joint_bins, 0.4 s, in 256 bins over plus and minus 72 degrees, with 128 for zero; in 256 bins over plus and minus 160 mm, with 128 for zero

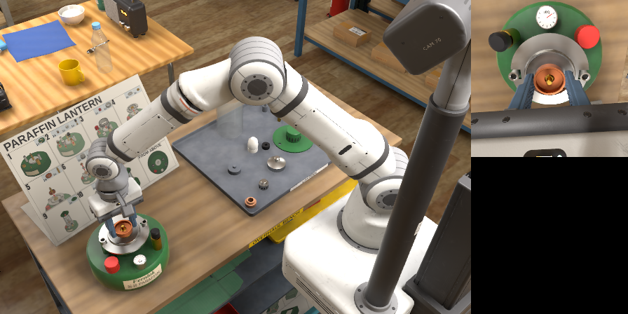R joints -52 40 90 0 49 54, 426 466 133, 0 0 -100, 4 100 0, 43. Torso joints 559. Base. Camera -321 721 1074, 56 -45 -69, -63 -78 0

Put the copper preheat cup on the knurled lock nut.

128 128 128 128 128 128 122 128 128 128 128
